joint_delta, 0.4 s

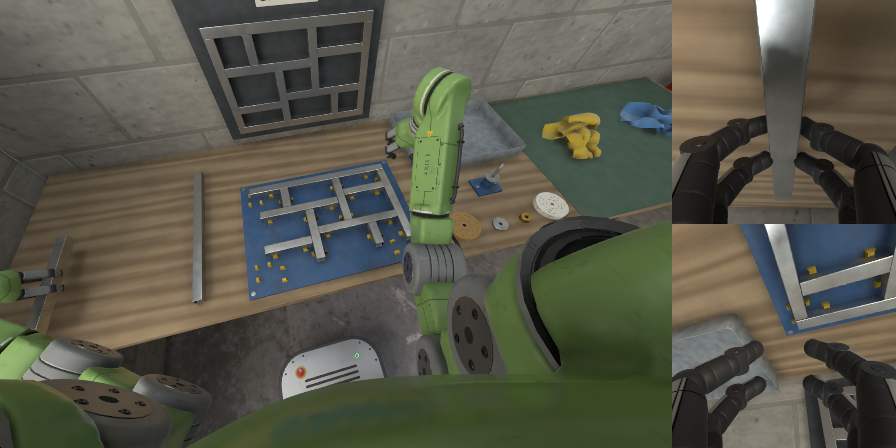R joints 16 -10 79 65 130 134 40, 585 -333 181, 44 -13 -89, 27 96 0, 35, tips 18 -25 146, 18 26 146, -18 25 146, -18 -25 146. L joints 57 11 60 39 60 -118 -103, 476 619 68, 40 0 -92, 1 100 0, 19, tips 18 17 146, 18 -18 146, -18 -18 146, -18 18 146. Torso joints 659. Base. Camera 125 -15 663, 49 -13 -86, -25 -97 1

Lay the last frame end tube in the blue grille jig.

R500499500501500500500499t500500500i500499500m500500500r500500500 L398358609579487478618485t500485493i500523490m500525488r500476489 B500500500
